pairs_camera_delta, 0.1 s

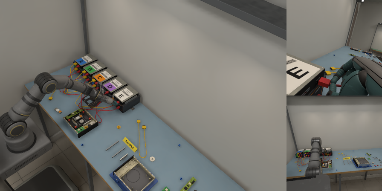R -176 58 1487, 51 39 77, 70 33 -63, 0, tips 14 32 90, 16 42 91, 6 38 53. Base. Camera 1203, 10 -69 -72

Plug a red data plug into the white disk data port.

position x=-1 y=-4 z=+6 rotation rx=-0.4 ry=-2.2 rz=-1.7 thumb thumb_x=+3 thumb_y=+12 thumb_z=-7 index index_x=+3 index_y=-14 index_z=-9 middle middle_x=+0 middle_y=+0 middle_z=+1 | base forward=+0 left=+0 turn_left=+0.0
